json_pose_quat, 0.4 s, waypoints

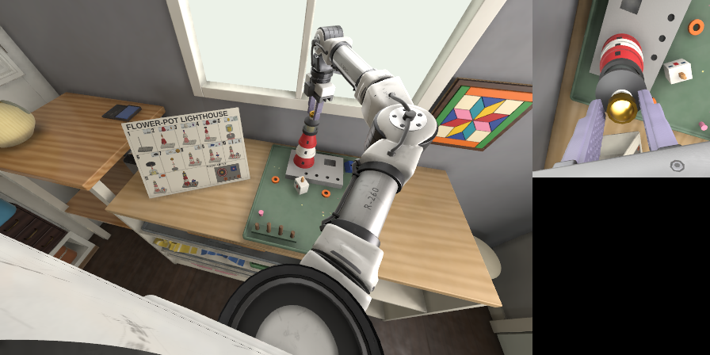R 895 67 283, 1 -1 -100, -80 -60 0, 34. Base. Camera 242 24 697, 60 20 -78, 32 -95 0
{"arm": {"position": [0.895, 0.067, 0.283], "rotation": [0.001, 0.895, -0.445, 0.004], "gripper": 0.034}, "base": [0.000, 0.000, 0.000]}

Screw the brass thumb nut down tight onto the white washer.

{"arm": {"rotation": [0.003, 0.999, -0.033, 0.002]}}
